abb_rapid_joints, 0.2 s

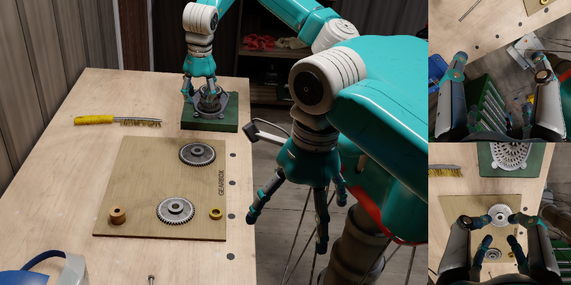R joints 101 85 -93 119 -73 81 114, 388 -332 1051, -1 0 -100, -45 89 0, 41, tips 0 -27 123, 27 0 123, 0 28 123, -27 0 123. L joints 104 69 -67 109 -63 102 -23, 389 229 1182, 0 0 -100, 0 -100 0, 126, tips 0 73 123, 73 0 123, 0 -73 123, -73 0 123. Torso joints 461. Camera 655 617 1628, -26 -76 -59, -96 28 5
T_ROB_R: MoveAbsJ [101.1,85.4,-93.0,119.2,-72.8,80.7,114.4], vmax, fine, tool0;
T_ROB_R: g_MoveTo 41.5;
T_ROB_R: Set_thumb [0.0,-27.2,123.1];
T_ROB_R: Set_index [27.3,0.0,122.9];
T_ROB_R: Set_middle [0.0,27.7,123.0];
T_ROB_R: Set_ring [-27.2,0.0,122.9];
T_ROB_L: MoveAbsJ [103.6,68.7,-67.3,108.6,-62.7,101.9,-23.5], vmax, fine, tool0;
T_ROB_L: g_MoveTo 126.1;
T_ROB_L: Set_thumb [0.0,72.7,123.1];
T_ROB_L: Set_index [72.8,0.0,123.1];
T_ROB_L: Set_middle [0.0,-72.8,123.1];
T_ROB_L: Set_ring [-72.8,0.0,123.1];
Set_torso [461.0];

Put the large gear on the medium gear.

T_ROB_R: MoveAbsJ [100.4,75.9,-92.3,115.4,-73.7,78.8,119.9], vmax, fine, tool0;
T_ROB_R: Set_thumb [0.0,-26.5,122.5];
T_ROB_R: Set_index [26.7,0.0,122.9];
T_ROB_R: Set_middle [0.0,27.1,123.2];
T_ROB_R: Set_ring [-27.2,0.0,122.8];
T_ROB_L: MoveAbsJ [103.5,68.7,-67.3,108.5,-62.7,101.9,-23.5], vmax, fine, tool0;
